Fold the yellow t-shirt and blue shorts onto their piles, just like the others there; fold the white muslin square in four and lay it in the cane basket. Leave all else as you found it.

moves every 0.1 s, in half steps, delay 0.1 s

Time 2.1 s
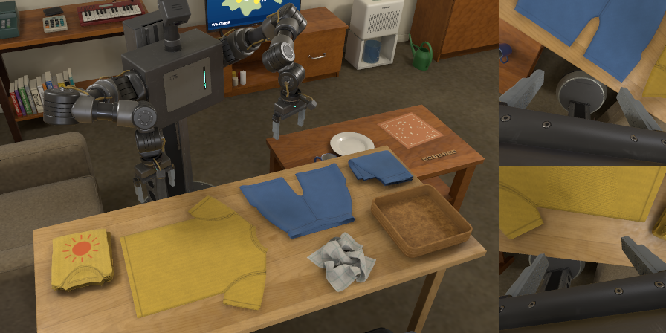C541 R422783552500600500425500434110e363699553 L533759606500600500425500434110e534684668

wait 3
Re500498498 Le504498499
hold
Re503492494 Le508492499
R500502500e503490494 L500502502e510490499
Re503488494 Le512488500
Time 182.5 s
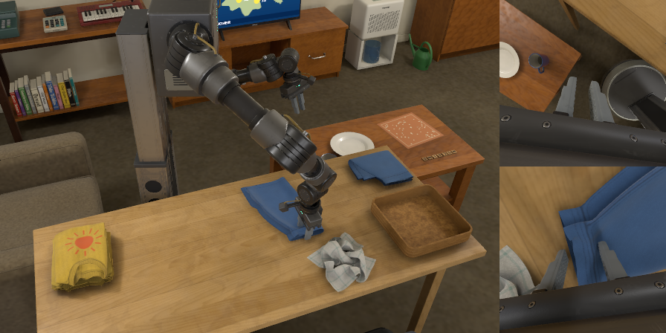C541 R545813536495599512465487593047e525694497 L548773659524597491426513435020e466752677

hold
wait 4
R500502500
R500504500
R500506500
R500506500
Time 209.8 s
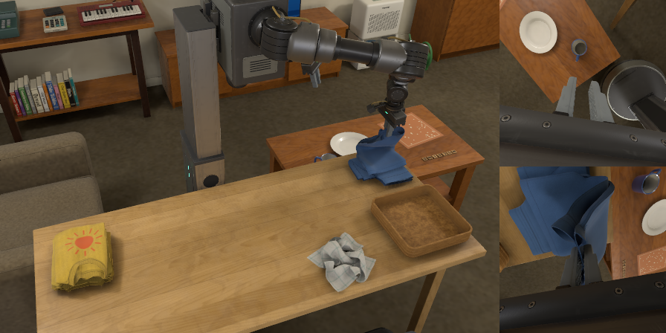C541 R629780629504599514463488592007e614673572 L571773709526597500452513413020e486752698

R510522471517498510500
R508522471517498510500
R508522475517498509500
R506524475517500509500
R507522477517500509500
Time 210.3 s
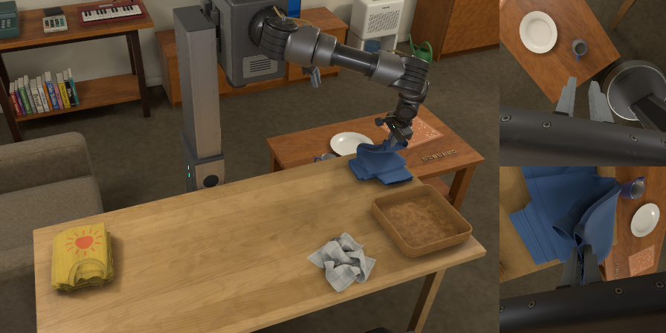C541 R632786621495596529464471589007e611678560 L571773709526597500452513413020e486752698

R507524479515500510500
R507524481515498508500
R505524482513498508500
R505524482513500508500
R504524484513500508500
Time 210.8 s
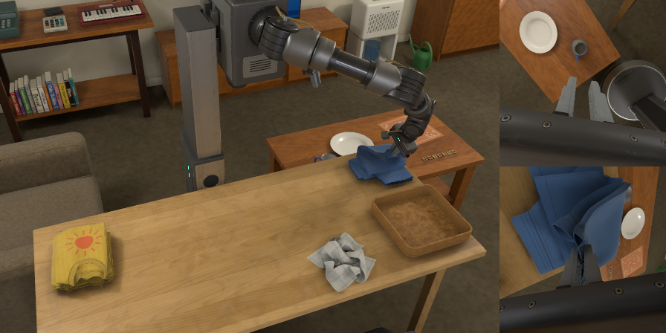C541 R633792616487590541466457584007e608685556 L571773709526597500452513413020e486752698

R504524484513500508500
R504522486511500508500
R504522488511500508500
R503520490509500505500
R503518492510500503500
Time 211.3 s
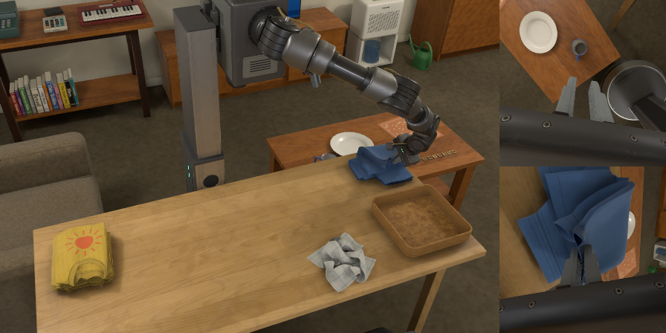C541 R635798612481584550469446578007e606692557 L571773709526597500452513413020e486752698

R501510494506500503500
R500504498
hold
R498500500
hold
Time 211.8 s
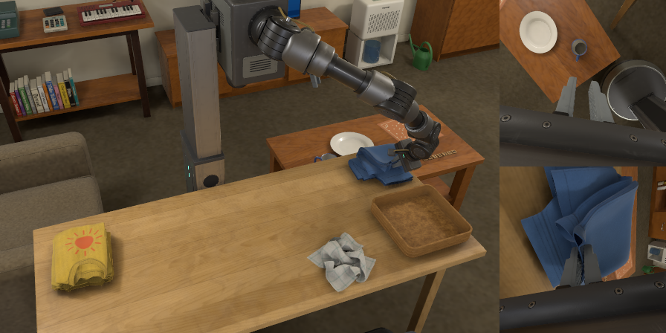C541 R635801611479582554470442576007e605696558 L571773709526597500452513413020e486752698

R501500496
R501502494498500500500
R502504488496500499500
R502504486494500497500
R502506484494500497500
